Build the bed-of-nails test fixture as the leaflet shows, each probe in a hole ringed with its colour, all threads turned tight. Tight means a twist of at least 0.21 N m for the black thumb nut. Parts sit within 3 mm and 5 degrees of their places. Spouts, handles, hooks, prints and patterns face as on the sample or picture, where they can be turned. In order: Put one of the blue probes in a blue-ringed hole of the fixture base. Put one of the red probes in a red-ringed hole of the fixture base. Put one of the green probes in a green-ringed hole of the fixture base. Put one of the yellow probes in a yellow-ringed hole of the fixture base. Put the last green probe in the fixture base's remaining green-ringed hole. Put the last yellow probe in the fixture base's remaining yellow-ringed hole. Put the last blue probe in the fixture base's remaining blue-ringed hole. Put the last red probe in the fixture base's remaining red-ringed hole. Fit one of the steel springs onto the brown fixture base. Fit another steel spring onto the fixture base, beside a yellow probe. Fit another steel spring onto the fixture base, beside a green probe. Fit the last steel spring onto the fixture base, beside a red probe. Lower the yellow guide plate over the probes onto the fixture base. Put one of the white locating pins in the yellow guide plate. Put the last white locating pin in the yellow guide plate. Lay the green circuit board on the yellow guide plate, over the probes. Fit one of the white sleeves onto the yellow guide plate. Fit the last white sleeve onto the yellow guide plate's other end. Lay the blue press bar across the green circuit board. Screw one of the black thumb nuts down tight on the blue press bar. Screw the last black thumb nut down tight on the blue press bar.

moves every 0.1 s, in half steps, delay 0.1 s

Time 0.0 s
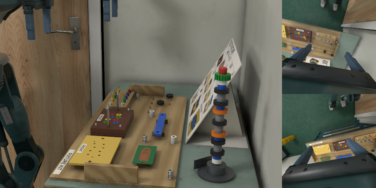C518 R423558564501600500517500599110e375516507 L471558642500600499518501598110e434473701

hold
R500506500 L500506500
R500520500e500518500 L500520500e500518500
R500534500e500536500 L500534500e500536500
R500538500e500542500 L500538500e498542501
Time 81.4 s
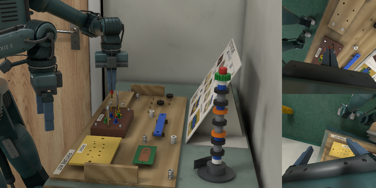C518 R440599492500600500463500593110e387552439 L474614591500600500599500512002e452569664

L498538462
L497536484
L500526494
L500516498
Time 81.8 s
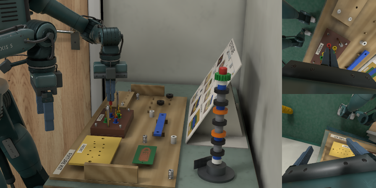C518 R440599492500600500463500593110e387552439 L474620588500600500599500512002e452572659

L500510500
L500506500
hold
hold
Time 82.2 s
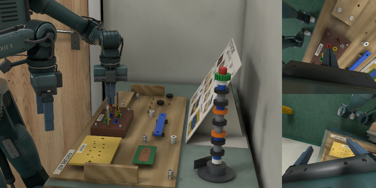C518 R440599492500600500463500593110e387552439 L474622588500600500599500512002e451573659

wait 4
L500502500
L498506500
L498510500
L500510500
L502510500
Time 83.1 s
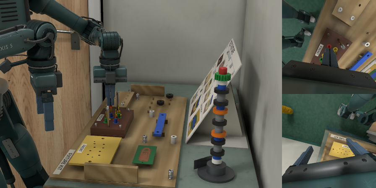C518 R440599492500600500463500593110e387552439 L473623588500600500599500512002e451573659

L500510500
L500510500
L500510500
L500512500
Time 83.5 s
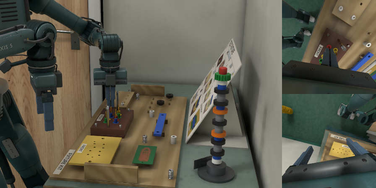C518 R440599492500600500463500593110e387552439 L474625588500600500599500512002e451574659

L498514500
L498514500
L500516500
L500516500
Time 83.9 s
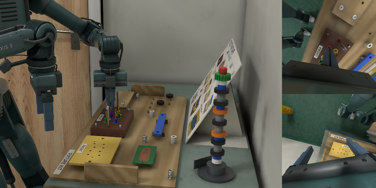C518 R440599492500600500463500593110e387552439 L474626588500600500599500512002e450574659

L498516500
L498510500
L498502500
L498500500
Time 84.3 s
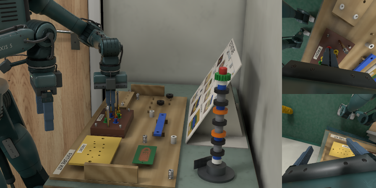C518 R440599492500600500463500593110e387552439 L474628587500600500599500512002e450575659

hold
hold
R490480510500500500460 L500500500500500500510
R489464520500500500460 L500496500500500500508
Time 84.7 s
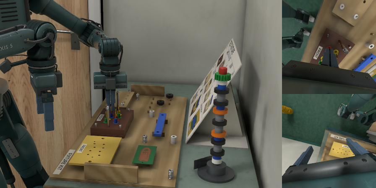C518 R439598493500600500463500593110e387552439 L474628587500600500599500512008e450575659

R519476537500502498460 L500482500
R554498550500502500460e585546535 L500462502e510480506
R572508557500500502460e600526536 L502438512
R576508561500500500460e602504540 L501420526500498500500
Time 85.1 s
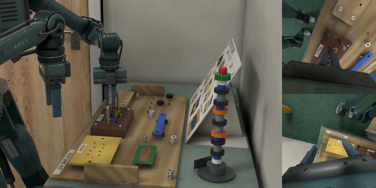C518 R448595503499600500464500593073e403558445 L474619588500600500599500512010e452571660

R576508561500500498460e596494542 L498430554500486502500
R574508561500500498460e586496547 L499452580500472502500
R577510563e582492551 L500470596500464500500
R576510561e574492555 L500480600500464500500
